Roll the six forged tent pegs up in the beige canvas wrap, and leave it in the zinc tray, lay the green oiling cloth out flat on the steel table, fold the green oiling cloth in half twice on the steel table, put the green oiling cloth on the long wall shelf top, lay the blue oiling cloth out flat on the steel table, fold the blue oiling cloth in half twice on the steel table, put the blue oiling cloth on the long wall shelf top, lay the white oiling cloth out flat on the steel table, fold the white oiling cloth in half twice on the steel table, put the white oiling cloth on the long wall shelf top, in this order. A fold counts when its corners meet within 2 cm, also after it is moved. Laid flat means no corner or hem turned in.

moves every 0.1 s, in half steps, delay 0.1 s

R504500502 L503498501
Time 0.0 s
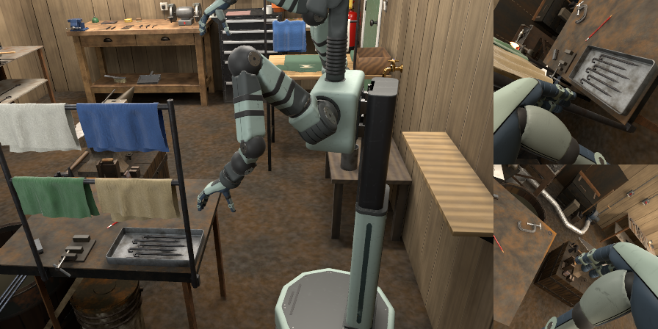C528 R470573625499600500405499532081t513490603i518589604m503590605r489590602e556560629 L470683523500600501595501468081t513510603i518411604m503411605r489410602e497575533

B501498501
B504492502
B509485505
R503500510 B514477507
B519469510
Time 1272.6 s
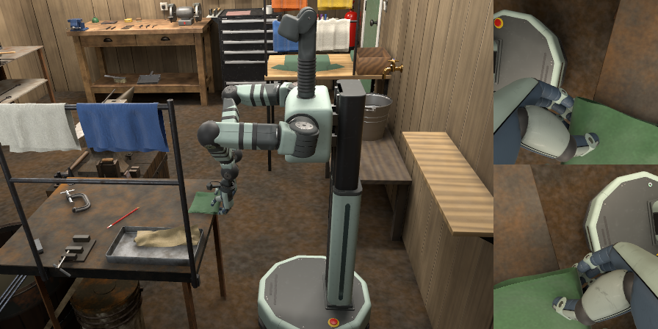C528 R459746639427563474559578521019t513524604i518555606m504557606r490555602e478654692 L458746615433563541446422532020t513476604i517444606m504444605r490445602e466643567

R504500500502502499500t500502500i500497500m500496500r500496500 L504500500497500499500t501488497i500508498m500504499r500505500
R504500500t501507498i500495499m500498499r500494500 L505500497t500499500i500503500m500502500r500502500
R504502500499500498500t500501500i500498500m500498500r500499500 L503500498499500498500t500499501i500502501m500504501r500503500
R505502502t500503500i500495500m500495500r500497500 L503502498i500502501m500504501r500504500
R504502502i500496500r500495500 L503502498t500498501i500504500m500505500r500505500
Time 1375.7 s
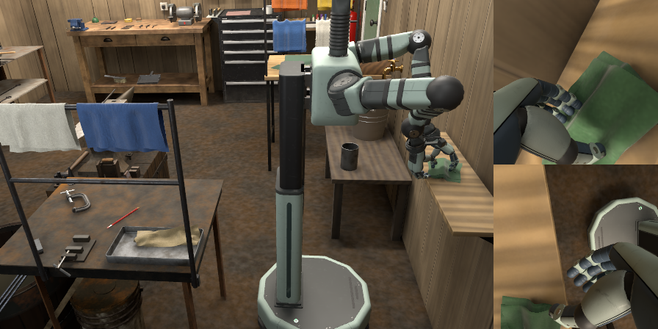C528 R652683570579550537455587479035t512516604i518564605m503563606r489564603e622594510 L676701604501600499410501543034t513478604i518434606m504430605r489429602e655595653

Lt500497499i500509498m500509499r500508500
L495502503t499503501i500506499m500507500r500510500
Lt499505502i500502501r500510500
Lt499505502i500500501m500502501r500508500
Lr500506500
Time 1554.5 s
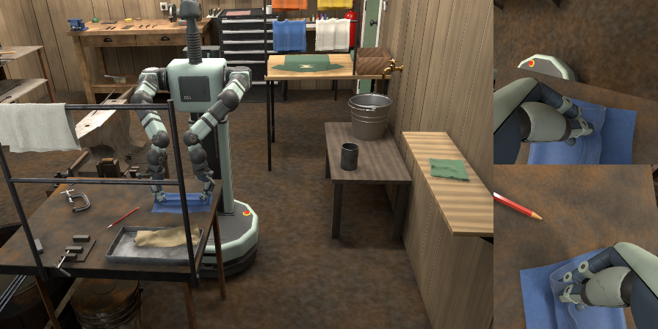C528 R398742625523588458456548576000t512535606i521541605m502540606r489538602e383650677 L445742625473588461450453427000t514464605i519456606m504460606r489462602e474649667

R500506500 L500506500
hold
hold
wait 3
L502500503
R498498505
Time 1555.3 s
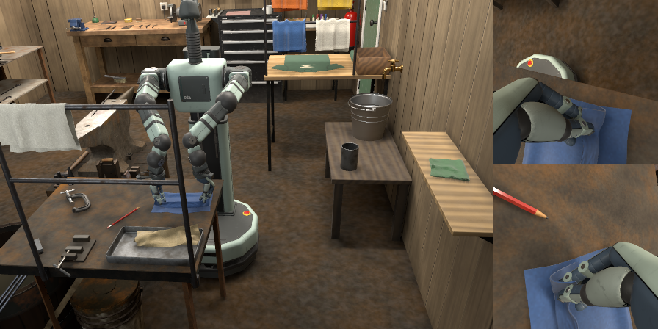C528 R398743624523588459456547576000t512535606i521541605m502540606r489538602e386653677 L445743624473588461450453427000t514464605i519456606m504460606r489462602e472651668

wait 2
R500498504
hold
R499494507 L501494506
R499490510 L502490508
R499482514499502498500 L502482512
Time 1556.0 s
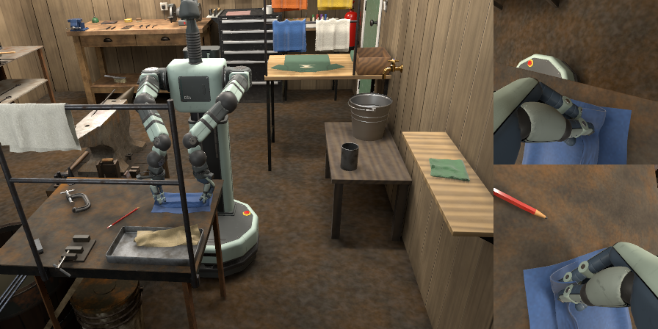C528 R398743625523588459456547576000t512535606i521541605m502540606r489538602e385652677 L445743625473588461450453427000t514464605i519456606m504460606r489462602e473651667

R500476521 L503476517498500501500
R499470526497502499500 L502468520
R500466528497502499500 L502466524498502501500
R500466528 L501466527497502502500
R501466530497500499500 L503466526497502502500
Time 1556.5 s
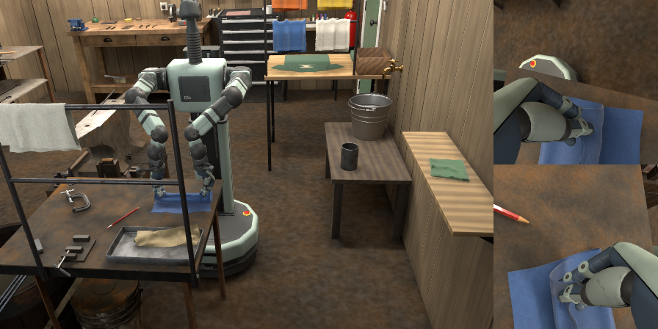C528 R398736630523587457458549576000t512535606i521541605m502540606r489538602e374643677 L446736629472587460450451429000t514464605i519456606m504460606r489462602e481643667

R501466530496500498500e457480506 L503466526
R501466530496500498500 L502468529498500501500
R499470531496502498500 L502466529497500502500
R500470532496500498500 L503466530495500503500
R501470534496500498500 L503468530
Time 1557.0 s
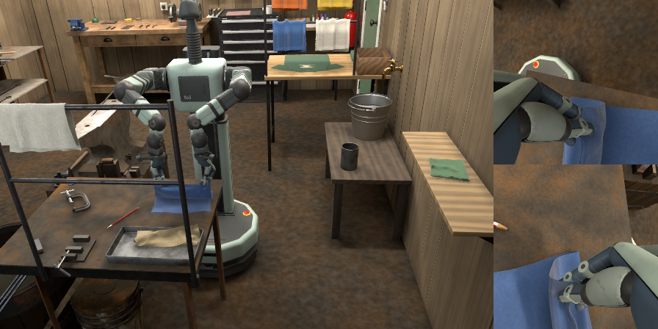C528 R398727637525585454459553575000t512535606i521541605m502540606r489538602e363637680 L446727636470585458450448430000t514464605i519456606m504460606r489462602e490636667

R501470534 L503470530497500502500
R501472534497500499500 L503472533498500504500
R502474536496500498500 L502472536498500504500
R501476538496500498500 L502474536497500502500e518476508
R499478539496500498500 L501478538497500502500e514476508
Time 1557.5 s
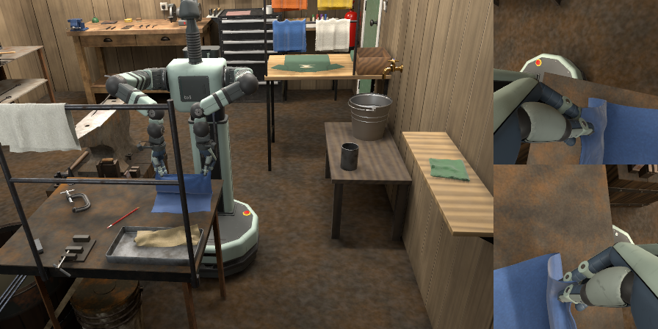C528 R399720646526583451460556573000t512535606i521541605m502540606r489538602e356632683 L447719644468583455452445432000t514464605i519456606m504460606r489462602e496631669

R501486538496500498500 L502488540497500502500
R501498538496500498500 L502498540497500502500
R503510542496500498500 L503512542495500503500
R502520545496500498500 L502522545496500505500
R500526541496500498500 L502528545496500505500
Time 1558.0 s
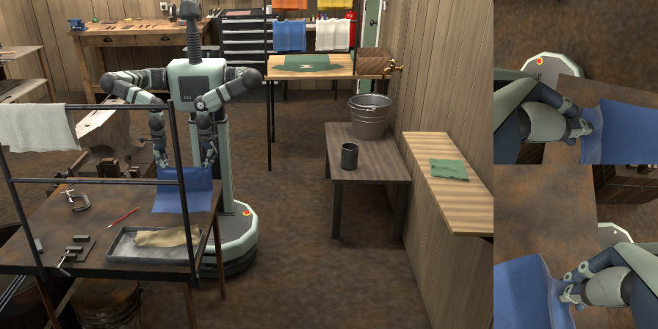C528 R399718655528581448461559571000t512535606i521541605m502540606r489538602e351631685 L447718654466581452453441434000t514464605i519456606m504460606r489462602e500629670

R500526537496500498500 L502528540
R500518525496500498500 L502520529497500502500
R500510512 L502508512
R500494491 L501494490500500500500
R499480473504500502500 L499482473503500498500
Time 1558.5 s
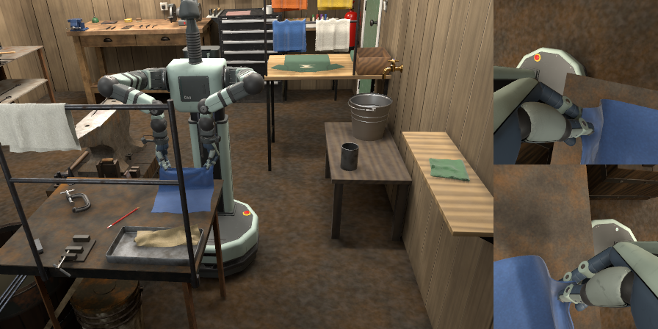C528 R399724662530578445462562569000t512535606i521541605m502540606r489538602e348635685 L448724661464578450455438436000t514464605i519456606m504460607r489462602e501633670

R499476462506500503500 L497478463505500497500
R497482458506500503500 L498482460505500497500
R498494460504500502500 L500494463504500495500
R499506466504500502500 L498506469504500495500
R498518471504500502500 L498518471
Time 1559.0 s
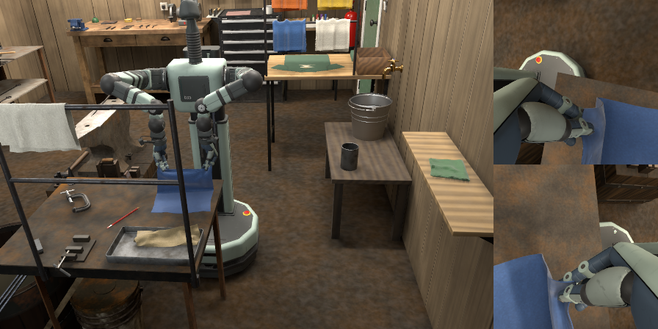C528 R399720652528581449461558571000t512535606i521541605m502540606r489538602e353632684 L447721651466582453453442434000t514464605i519456606m504460606r489462602e498631669

R498526471504500502500 L499526473503500498500
R500532472504500502500 L500532472505500497500
R500534472504500502500 L500534472
R498532471504500502500 L499532473502500496500
R498530471504500502500 L499528473502500496500
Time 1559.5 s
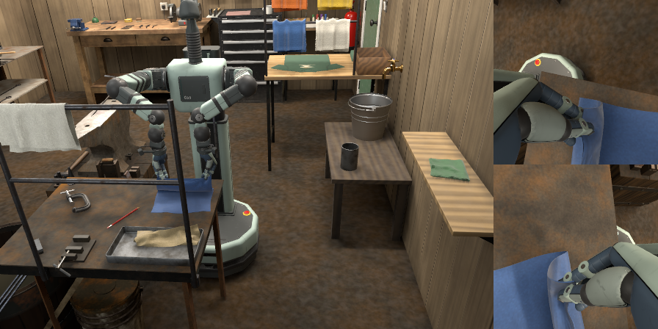C528 R398729644526584453460554574000t512535606i521541605m502540606r489538602e361638680 L447729643468584456451446431000t514464605i519456606m504460606r489462602e492636667

R499528473 L499526473503500498500t500483494
R499526473502500503500 L500526472503500498500
R500522475 L501524477
R500520479503500501500 L500520479502500499500
R499514487 L501514486
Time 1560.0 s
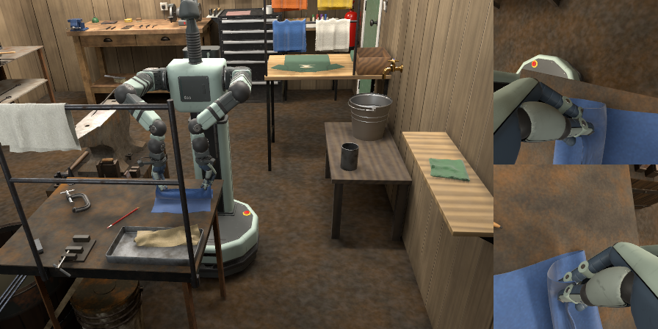C528 R398736636524586455458551575000t512535606i521541605m502540606r489538602e369643678 L446736636470586459450449430000t514464606i519456606m504460607r489462602e485642667

R499508494501500502500 L501508493
hold
L501500502
R499498503
hold
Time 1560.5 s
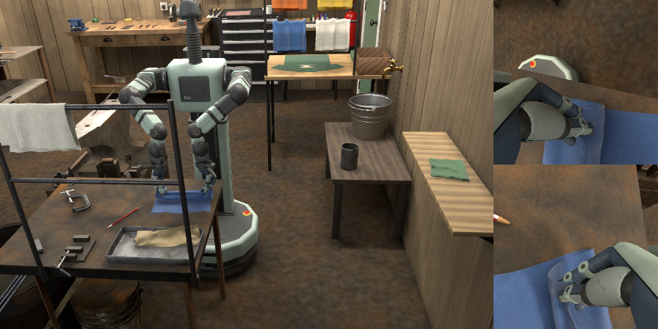C528 R398738634524587456458550576000t512535606i521541605m502540606r489538602e370645677 L446738634470586459450450430000t514464606i519456606m504460607r489462602e484643667

hold
hold
R501500502
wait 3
R500500500 L500500500
R499500498 L501502497501500497500
R499504494 L500504496
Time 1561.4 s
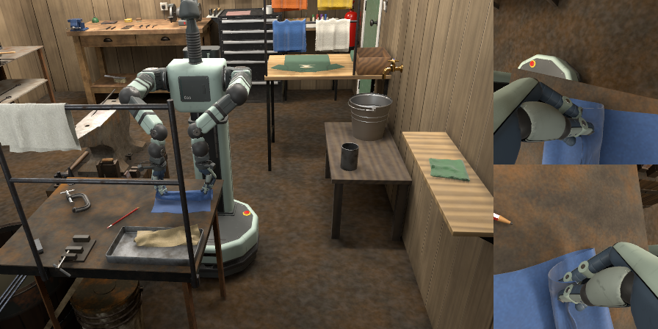C528 R398738634524587456458550576000t512535606i521541605m502540606r489538602e371645677 L446738634470586459450450430000t514464606i519456606m504460607r489462602e483643666

R500506491 L500506491
R500510488503502501500 L500508488
R499510487 L499510487502502499500
R499510487 L499512487
R499512487501500502500 L499510487502500499500
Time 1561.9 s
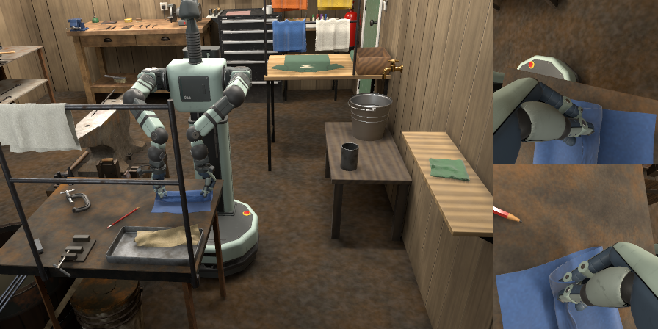C528 R398741630523587457459549577000t512535606i521541605m502540606r489538602e376648677 L446741630471587461448451429000t514464606i519456606m504460607r489462602e479646667

R500510488 L500508488
R500508491501500502500 L500508491502500499500
R499504494 L499506494
R501502497 L501502497
R500500500500500500500
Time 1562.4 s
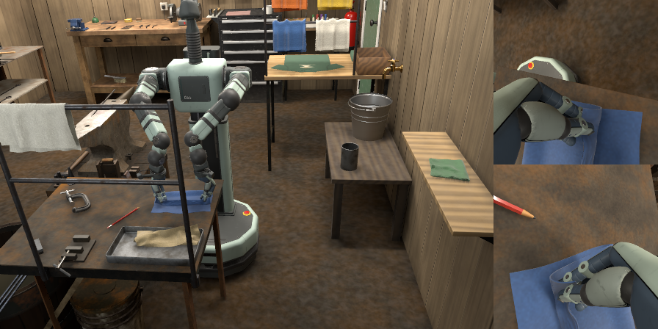C528 R398743627522588458458548577000t512535606i521541605m502540606r489538602e381652677 L446743627472588462448453429000t514464606i519456606m504460607r489462602e475649667

L501500502
hold
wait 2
R499498503 L501498502
hold
R500498500 L502498499
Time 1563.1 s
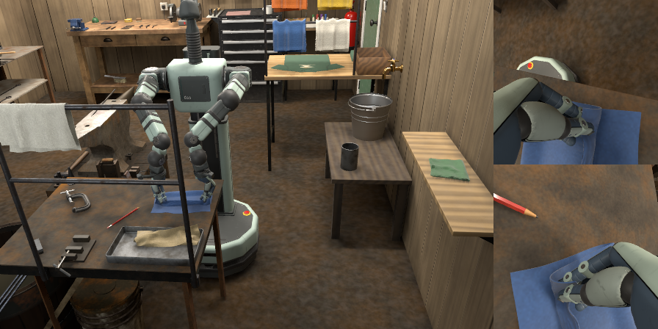C528 R398743627522588458458547577000t512535606i521541605m502540606r489538602e382652677 L446744627472588462448453429000t514464606i519456606m504460607r489462602e475649667

R499498498
L500498500
R498498501t502514495i496494497m501498497r500503500 L499498498t500489496i498507497m500503497r500498501
R500498500t501509497i497496498m501498498r500502500 Lt499493498i499506498m500502498r500498500
R501496502t501501499i498501500m501503499r500505500 L498496501t499501499i499501499m500497499r500494500
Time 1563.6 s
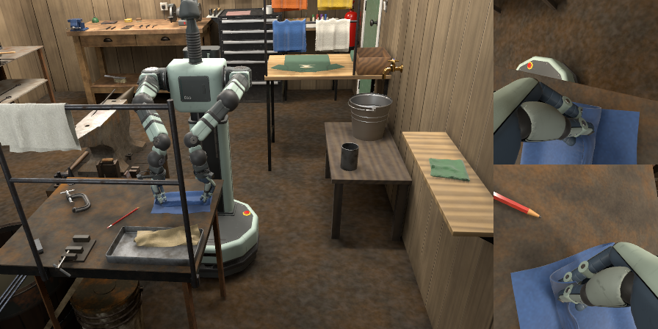C528 R398743626522588458458547577000t512535606i520541605m502540606r489538602e384653677 L446744626472588462448453429000t514463606i518455606m503459606r489461602e474649667

R501496502t501501499r500503500 L498496501t499499499i500504499m500499499r500498500
R501496502t501498499i498503500m501505499r500506500 L497496499t499502498i499502498m500496499r500496500
R503496501t501501498i498500499m501502499r500502500 L498496501t499500498i499503498m500498499r500499500
R503496501t502498498i498504499m501505499r500504500 L498496501t499503498i499497499m500495500r500495500
R503496501i499502499m500502500r500502500 L497494499t500499498i500498498m500498500r500498500
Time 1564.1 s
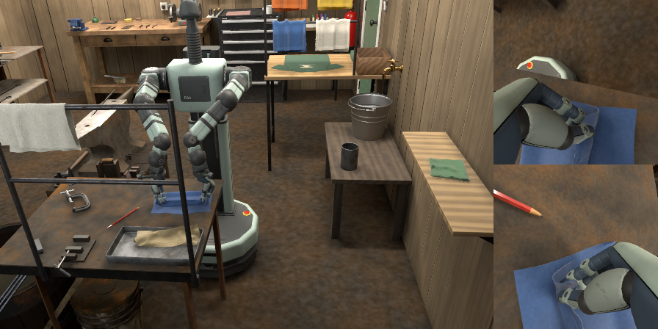C528 R399743625522588458458547577000t512533604i517545605m504545605r489545602e385653677 L445743625472588462448453429000t512468605i517457606m503456605r489456602e473649667

R501496502t502495499i500506499m499504500r500505500 Lt500502499i500494498m500496501r500496500
R500496500t500495501i501504500m499503501r500505500 L497496499t500503500r500497500
R500496500t499493502i501506501m500506501r500507500 Lt500506501i500493501m500495500r500494500
R503496501t499496501 L498496501
R503496501t499494500i500506500m500506500r500506500 L499496498t500506501i500494501m500494500r500493500
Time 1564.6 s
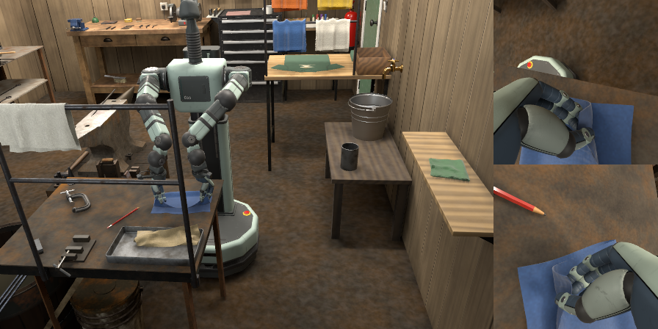C528 R399742624522588458458547577013t513526604i517552605m503552605r489552602e387653677 L444743624472588462448453429010t512472604i517449604m503450605r489449602e471649668

R503496501t500499500i500501500m500501500r500501500 L499496498t500503500i500498500m500497500r500497500
R501496502t500497500i500503500m500503500r500503500 L498496501t500505500i500496500m500495500r500495500
R501496502 L498496501t500502500i500499500m500498500r500499500
Rt500495500i500505500m500505500r500505500 Lt500504500i500495500m500496500r500496500
Rt500494500i500505500m500505500r500505500 L499498503t501506500i500494500m500494500r500494500
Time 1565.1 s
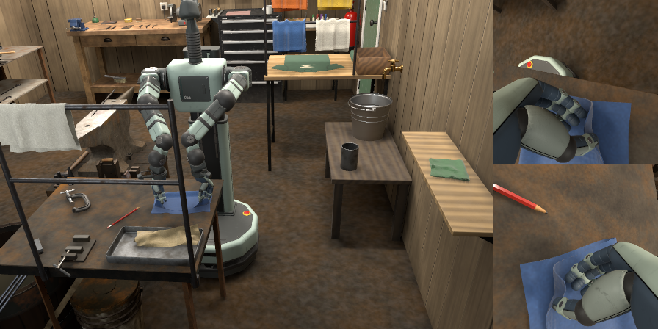C528 R400742623522588458458547577022t513522604i517557605m504557605r489557602e389654677 L444742623472588462448453429021t512477604i517444605m503444605r489443602e470649668

Rr500504500 L499498503m500495500r500495500
hold
Rt500499500
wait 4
R498496505
hold
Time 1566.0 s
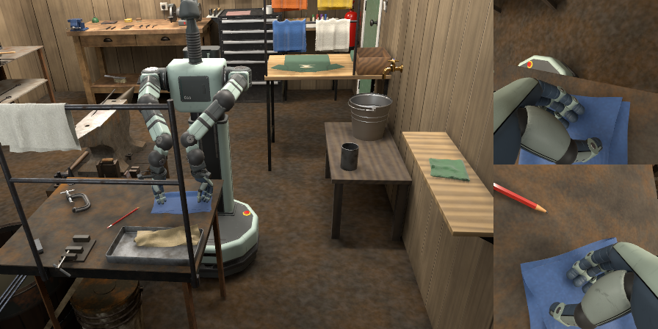C528 R400742623522588458458547577032t512517604i517561605m503561605r489562602e389654677 L443742623472588462448453429032t513483604i517438605m503438605r489438602e470650668

hold
hold
R499492507t500499500i500502500m500502500r500502500 L502490503t500501500i500499500m500499500r500499500
R500482509 L501482506t500502500i500498500m500498500r500497500
R499468514t500495500i500505500m500505500r500505500 L502468512t500505500i500495500m500495500r500495500
R499456519t500498500i500501500m500501500r500501500 L502456520t500502500i500498500m500498500r500498500
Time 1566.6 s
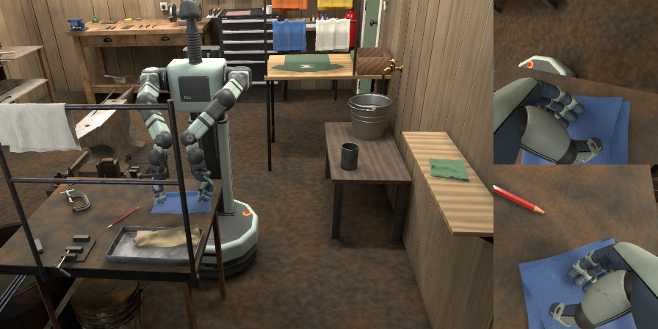C528 R400740623522588458458547577034t512516604i517563605m503563606r489563602e387652677 L443740623472588462448453429034t513484604i517438605m503437605r489437602e471648668

R502452529t500496500i500503500m500504500r500503500 L501450527t500504500i500496500m500496500r500496500
R507452540499502498500t500499500i500501500m500501500r500501500 L499452535498500501500t500502500i500499500m500499500r500499500
R511454551496502498500t500496500i500505500m500504500r500504500 L496456546495500503500t500505500i500495500m500496500r500496500
R513458559494502497500t500499500i500501500m500501500r500501500e443456509 L491460553495500503500t500501500i500499500m500499500r500499500
R517466566494502497500t500496500i500504500m500504500r500504500 L488466560495500503500t500504500i500496500m500496500r500496500
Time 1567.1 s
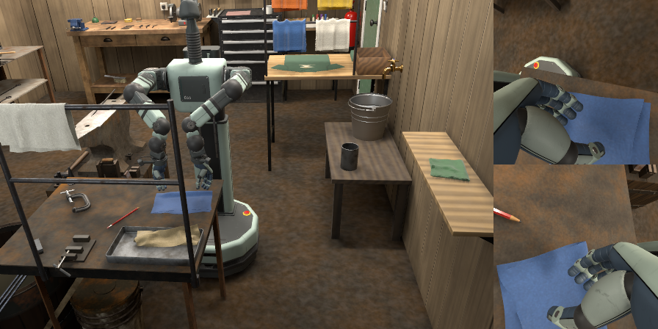C528 R401728631522587456459549577042t512512604i518567605m503567606r489567602e375640677 L443728631471587460449451430044t513489604i517433605m503433605r489432602e480637667

R521474569495502496500t500499500i500501500m500501500r500501500 L486472561496502505500t500501500i500499500m500499500r500499500
R519486570495502496500t500495500i500504500m500504500r500504500 L488484560496502505500t500504500i500496500m500496500r500496500
R517494566496502498500t500499500i500501500m500501500r500501500 L488494560496500505500t500501500i500499500m500499500r500499500
R517500566495502498500t501496500i500504500m500504500r500504500 L489500561495500503500t500504500i500496500m500496500r500496500
R517502566494502497500t501499500i500501500m500501500r500501500 L491502560495500503500t500501500i500499500m500499500r500499500
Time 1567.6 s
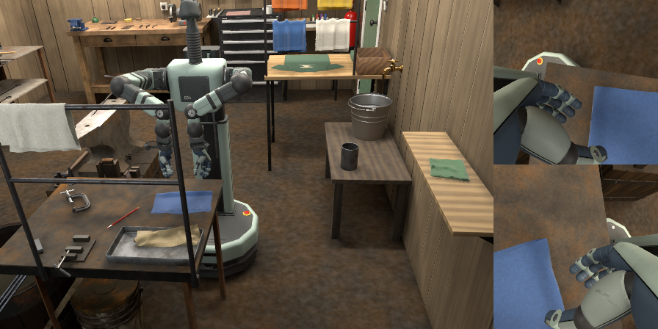C528 R407722650524583450463555575050t512508604i518571605m503571606r489571602e362634681 L439723648467584456451445433052t513493604i517429605m503429605r489428602e489633668

R515506563t500495500i500504500m500504500r500504500 L493506557496500505500t500504500i500496500m500496500r500496500
R513506552496502498500t500498500i500501500m500501500r500501500 L493506548498502504500t500501500i500499500m500499500r500499500
R509506536t500496500i500504500m500504500r500504500 L495506535497502502500t500504500i500497500m500496500r500496500
R504504523t500493500i500506500m500507500r500507500 L497504523498500501500t500507500i500494500m500494500r500494500
R502502512t500490500i500509500m500510500r500510500 L500502512t500510500i500491500m500491500r500491500
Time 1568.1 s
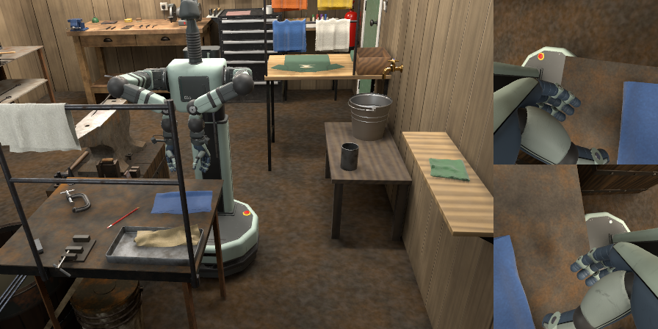C528 R410724663525581447465559573060t513503605i518576605m503575606r489576602e360635681 L438724660465581453451441435060t512497604i517424605m503424605r489424602e490633668

Rt500491500i500509500m500509500r500509500 L500500504t500509500m500491500r500492500
Li500495500
hold
hold
hold
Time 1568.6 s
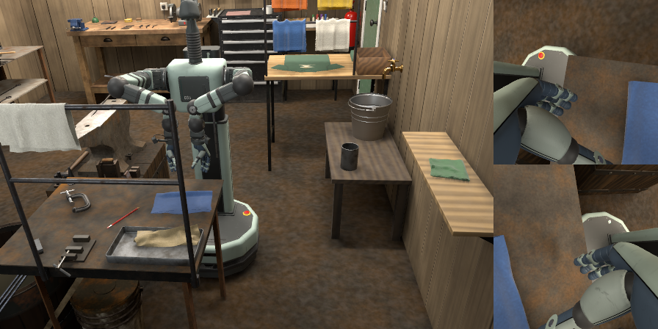C528 R410724663525581447465559573080t513493604i518586605m503586606r489586603e360635681 L438724661465581453452441435081t512507604i518414605m503414605r489415602e490634668

R500500500
R502500499
hold
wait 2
B500502498
B500508491
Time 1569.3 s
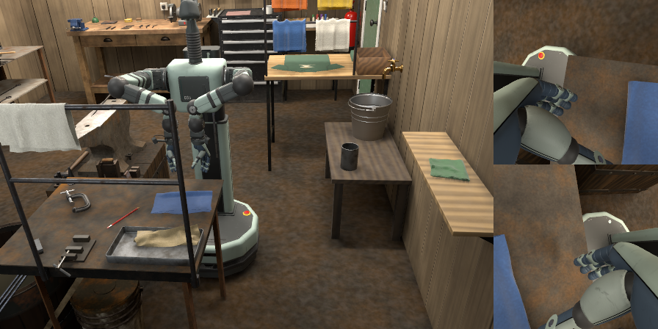C528 R410724663525581447465559573080t513493604i518586605m503586606r489586603e360635681 L438724661465581453452441435081t512507604i518414605m503414605r489415602e490634668

B499518481
R503498501 B499528471
B499536462
B499544454
B499551446
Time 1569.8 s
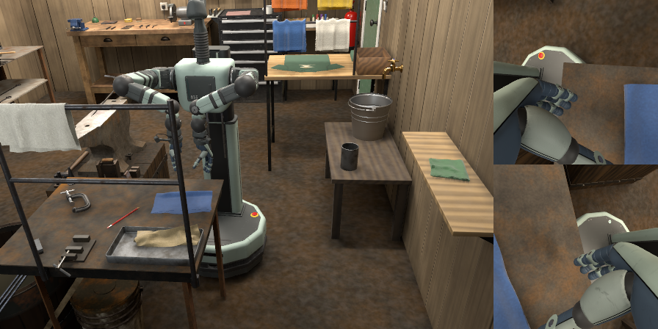C528 R414724665519581444474559577080t513493604i518586605m503586606r489586603e367635689 L441724660460581458444441441081t512507604i518414605m503414605r489415602e495634661

B499556439
B499561434
B500565430
B500568428
B500569427
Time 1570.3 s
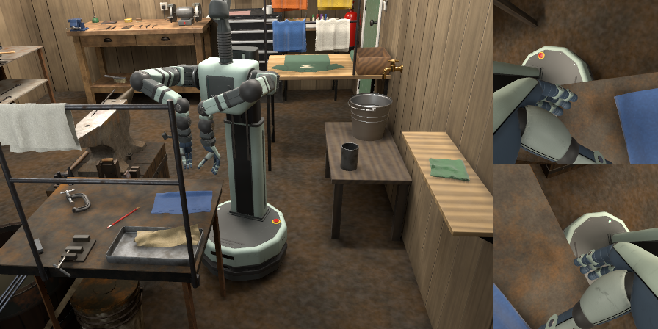C528 R424724668504581441493559581080t513493604i518586605m503586606r489586603e383635703 L448724656450581469432441457081t512507604i518414605m503414605r489415602e500634644

B500568427
B500566429
B500564432
B500560436
B499555441
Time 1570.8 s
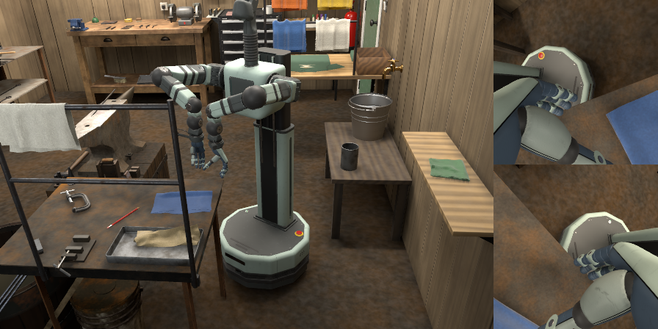C528 R434724668489581442514559580080t513493604i518586605m503586606r489586603e404635712 L455724650444581483423441476081t512507604i518414605m503414605r489415602e502634625

B499548448
B499540456
B499532466
B499524475
B499515484
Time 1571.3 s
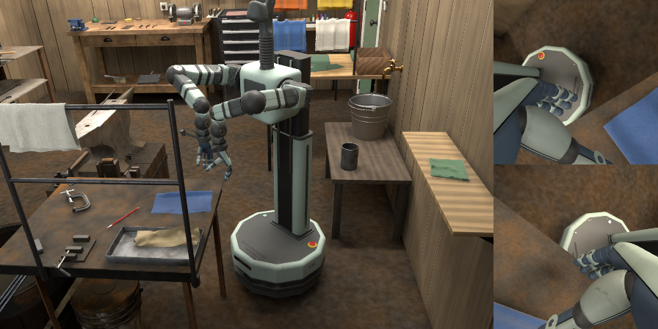C528 R440724667480581445526559577080t513493604i518586605m503586606r489586603e417635716 L458724646442581492420441488081t512507604i518414605m503414605r489415602e500634615

hold
B500505494
B500512488
B500523477
B500532469
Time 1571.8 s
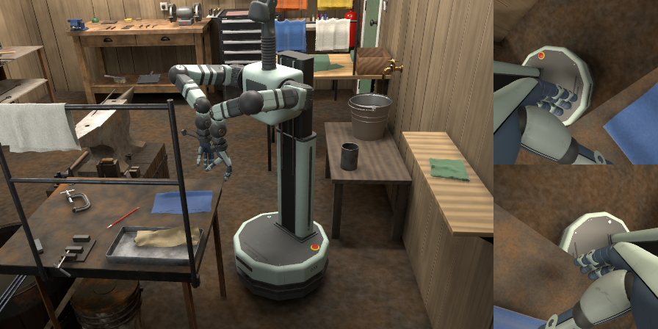C528 R441724668478581445530559575080t513493604i518586605m503586606r489586603e421635716 L458724646442581494419442492081t512507604i518414605m503414605r489415602e500634611

B501540460
B501546453
B502552447
B502558442
B503562437
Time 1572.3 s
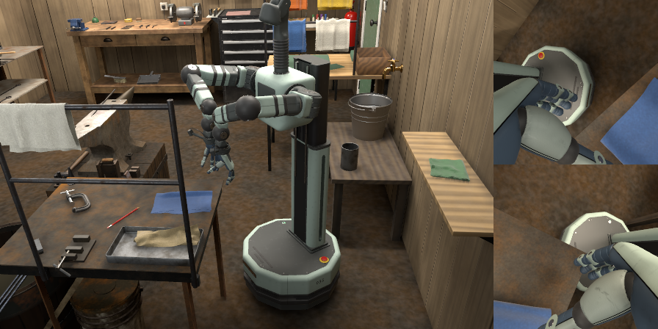C528 R448724663469581450543559569080t513493604i518586605m503586606r489586603e436635714 L461724638442581504419441506081t512507604i518414605m503414605r489415602e495634597

B503566433
B504568431
B504569430
B504568430
B503567432
